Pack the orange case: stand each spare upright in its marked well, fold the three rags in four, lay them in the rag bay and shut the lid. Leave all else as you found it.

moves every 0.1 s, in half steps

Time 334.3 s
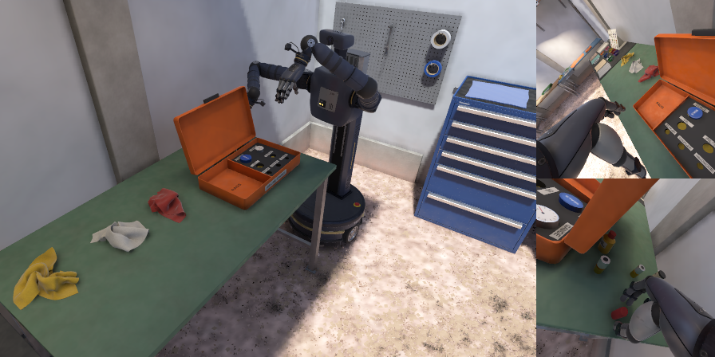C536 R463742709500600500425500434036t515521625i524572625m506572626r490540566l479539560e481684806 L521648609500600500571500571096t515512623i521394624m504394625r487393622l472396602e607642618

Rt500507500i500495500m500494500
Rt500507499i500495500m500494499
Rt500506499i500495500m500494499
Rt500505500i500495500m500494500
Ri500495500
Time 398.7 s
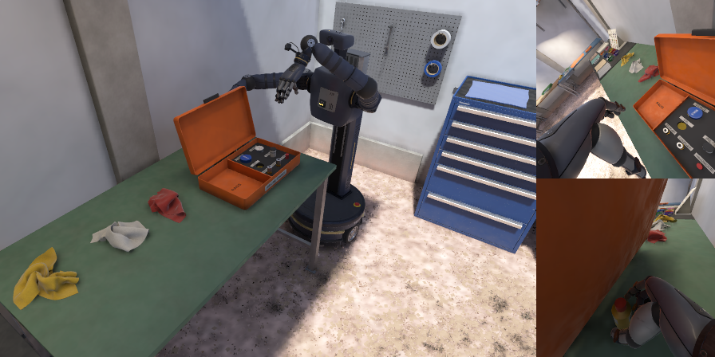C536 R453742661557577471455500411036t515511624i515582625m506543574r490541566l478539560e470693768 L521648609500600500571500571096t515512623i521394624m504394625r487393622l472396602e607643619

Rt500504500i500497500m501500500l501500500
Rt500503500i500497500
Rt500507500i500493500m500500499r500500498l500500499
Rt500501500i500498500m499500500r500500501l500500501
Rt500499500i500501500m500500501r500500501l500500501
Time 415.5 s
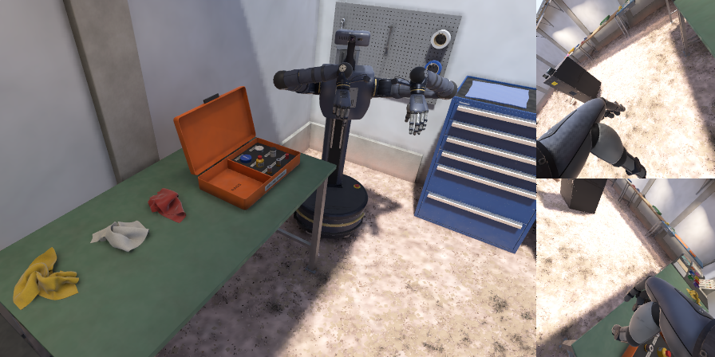C536 R592682619500600500493500400030t515515624i515578625m506543574r490540566l479539560e518655675 L664681609500600500507500600096t515512623i521394624m504394625r487393622l472396602e723665673

L500500500 B482498585
B483498584
B483498582
B483498581
R498500501 B484499578
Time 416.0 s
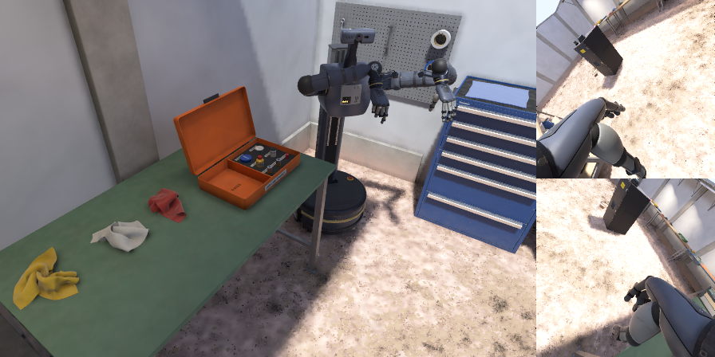C536 R634682628500600500524500403030t515515624i515578625m506543574r490540566l479539560e547655659 L706681641500600500476500597096t515512623i521394624m504394625r487393622l472396602e742665721

B485499575
B485499572
B486499568
B487499562
R497500500 B489499557
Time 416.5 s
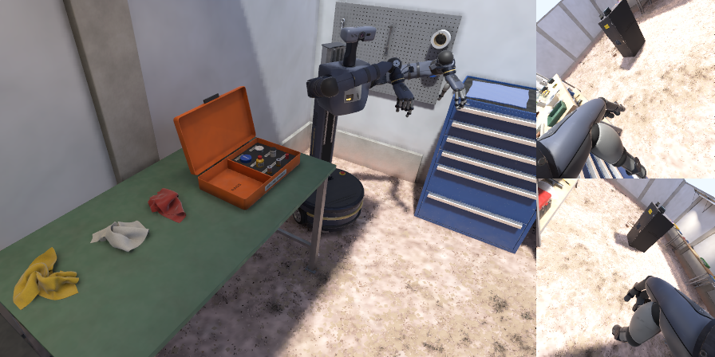C536 R665681645500600499547500412030t515515624i515578625m506543574r490540566l479539560e574655653 L731681676500600500452500588096t515512623i521394624m504394625r487393622l472396602e746665763

B490499551
L498500497 B491499545
R499500498 B492499538
B493499532
B495499525
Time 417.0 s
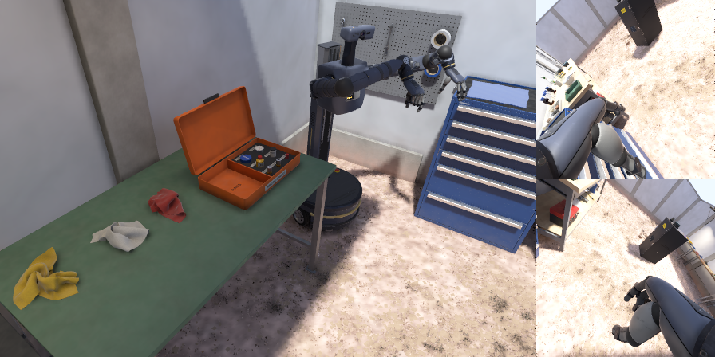C536 R681682659500600499560500420030t515515624i515578625m506543574r490540566l479539560e590655653 L741681698500600500440500580096t515512623i521394624m504394625r487393622l472396602e743665789

L499500498 B497499517
R498500497 L498500497 B498499510
B500499504
B504499499
L499500498 B509499495
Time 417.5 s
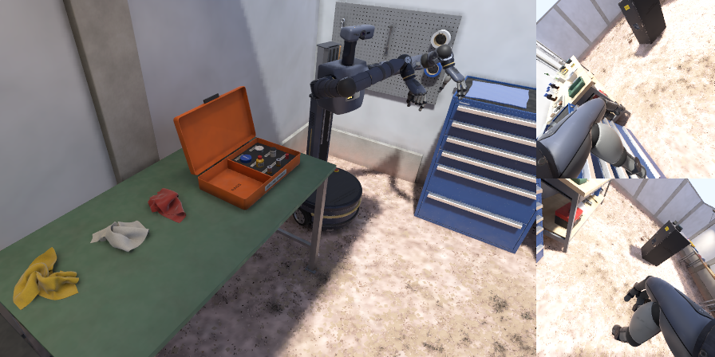C536 R682681660500600499561499421030t515515624i515578625m506543574r490540566l479539560e594655653 L742681700500600500438500579096t515512623i521394624m504394625r487393622l472396602e742665793

B514499494
B519499493
B524499491
B528499490
B533499488
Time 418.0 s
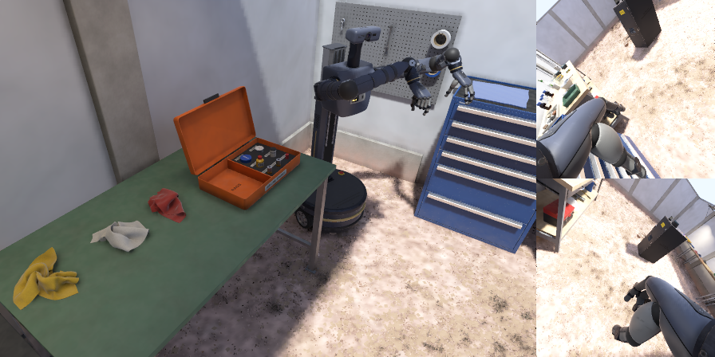C536 R684681646500600499557499418030t515515624i515578625m506543574r490540566l479539560e594655645 L746681684500600500442500582096t515512623i521394624m504394625r487393622l472396602e749665778

B538499486
B542499483
B546499481
B550499479
R499500498 B554499477
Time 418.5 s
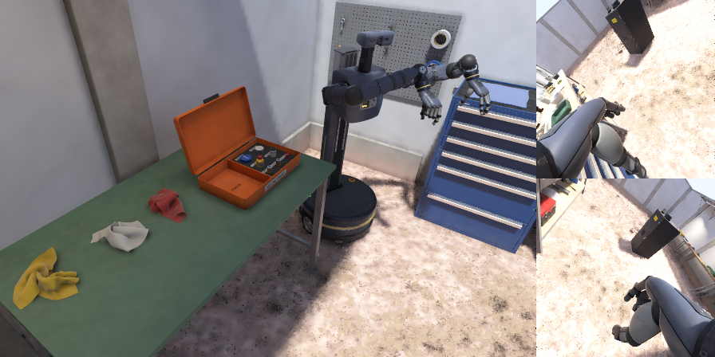C536 R687681620500600499550499414030t515515624i515578625m506543574r490540566l479539560e597655627 L752681652500600500450500586096t515512623i521394624m504394625r487393622l472396602e763665747

L500500497 B558499474
B561499472
R499502498 B564499470
B566499468
B569499466
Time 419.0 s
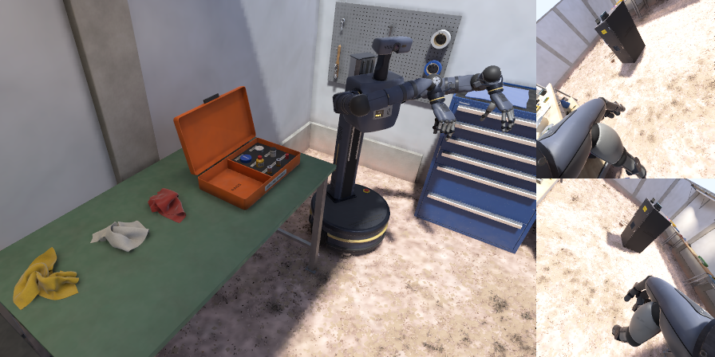C536 R687682584500600499540499408030t515515624i515578625m506543574r490540566l479539560e599655602 L756681608500600500460500592096t515512623i521394624m504394625r487393622l472396602e777665702

R499500498 L499500498 B571498464
B572498462
B573498461
B575498461
L498500501 B576498460
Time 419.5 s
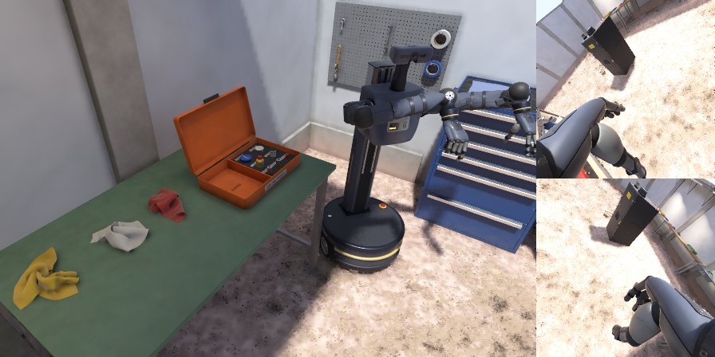C536 R681681542500600499527499404030t515515624i515578625m506543574r490540566l479539560e597656572 L753681556500600500473500596096t515512623i521394624m504394625r487393622l472396602e787665647

B576498460
B576497460
B576497460
B575497462
B574498463
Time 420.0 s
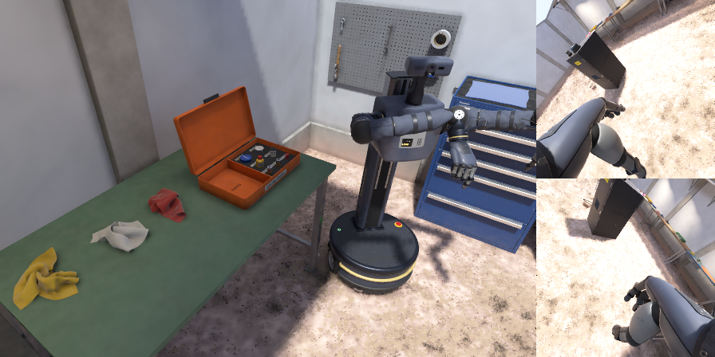C536 R669682500500600500512500401030t515515624i515578625m506543574r490540566l479539560e590655543 L741682503500600500488500599096t515512623i521394624m504394625r487393622l472396602e789665588

B572498463
B570497463
B569497463
B567498467
B564498469
